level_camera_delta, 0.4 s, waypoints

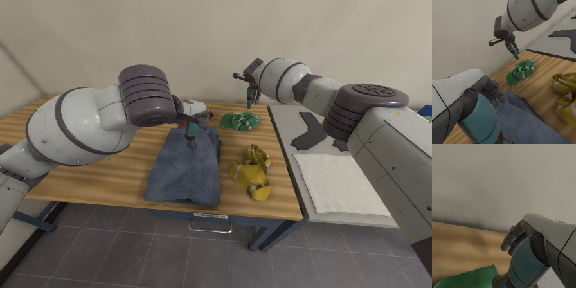R 222 455 812, 0 100 0, 53 0 85, 52, tips 21 22 153, 30 94 154, 6 94 154. L -60 328 371, 3 99 13, -27 13 -95, 75, tips 21 -10 153, 30 -106 155, 6 -106 155. Base. Head 5 45. Camera 1326, 0 71 71, 100 0 0

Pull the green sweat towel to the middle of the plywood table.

R492538502500529500499t500500500i500500500m500501500 L500500500500500500499t500500500i500500500m500500500 B500500500
